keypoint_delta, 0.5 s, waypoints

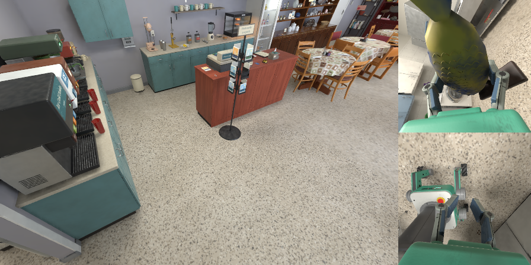R -3827 1423 -1801, 0 100 0, -59 0 81, 28. L -3697 1061 -2224, -61 23 -76, -38 76 53, 83. Base. Camera 2044, -1 68 73, 100 1 0

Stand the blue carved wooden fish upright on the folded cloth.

R501499500 L500500501505492494498506505 B582500513
